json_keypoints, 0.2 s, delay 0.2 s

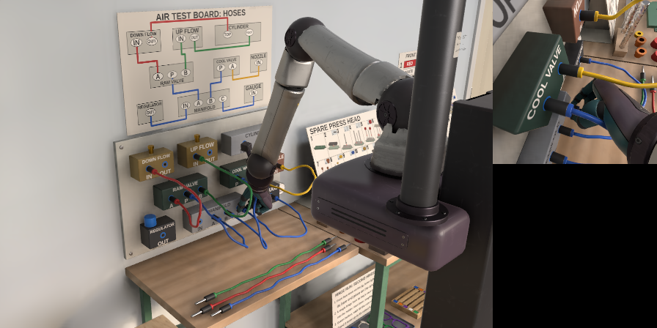R 637 -102 949, 58 29 -76, -1 -93 -37, 1, tips 12 36 123, 16 59 125, 6 45 63, -10 43 56, -22 41 51. Base. Camera -405 790 1604, 71 -61 -35, -66 -75 0
{"arm": {"points": [566.9, -137.3, 1039.3, 637.2, -92.4, 952.4, 636.9, -111.6, 944.7], "thumb": [11.8, 36.2, 123.0], "index": [15.7, 58.7, 125.1], "middle": [6.5, 44.8, 62.6], "ring": [-9.9, 42.6, 55.6], "little": [-21.8, 41.3, 50.8]}, "base": [0.0, 0.0, 0.000]}

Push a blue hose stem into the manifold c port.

{"arm": {"points": [569.3, -136.2, 1041.3, 640.1, -91.4, 954.8, 640.0, -109.9, 947.4], "thumb": [11.9, 34.2, 122.9], "index": [15.7, 60.5, 125.2], "middle": [6.4, 44.8, 62.5], "ring": [-10.4, 42.1, 55.8], "little": [-21.2, 40.8, 51.2]}}
